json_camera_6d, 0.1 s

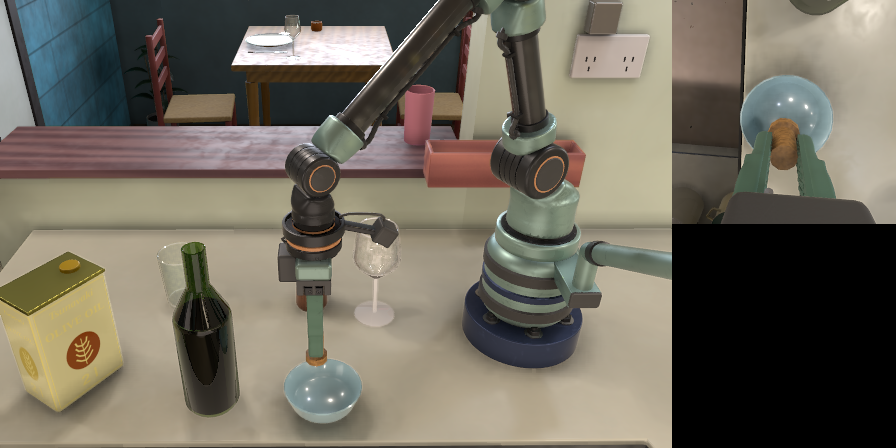R -25 144 786, 0 86 51, -1 -51 86, 18. Camera 647, 0 -86 -51
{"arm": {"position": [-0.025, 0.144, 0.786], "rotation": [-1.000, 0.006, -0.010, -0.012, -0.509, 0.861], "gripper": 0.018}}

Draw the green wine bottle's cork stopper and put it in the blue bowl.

{"arm": {"position": [-0.024, 0.147, 0.789], "rotation": [-1.000, 0.005, -0.010, -0.011, -0.509, 0.861], "gripper": 0.000}}
